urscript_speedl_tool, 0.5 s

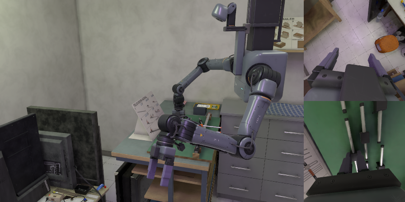R 197 730 1817, 0 100 0, 95 0 -32, 19. L 10 527 779, -24 88 -41, -46 27 85, 94. Base. Camera 769, -1 28 96, 100 2 0

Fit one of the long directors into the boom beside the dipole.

speedl(in_tool([-0.013, 0.030, -0.062, 0.01, 0.04, -0.21]), a=5) # right
rq_move(255) # right
speedl(in_tool([0.000, 0.000, 0.000, 0.00, 0.00, 0.00]), a=5) # left
rq_move(0) # left
set_base([0.000, 0.000, 0.000])
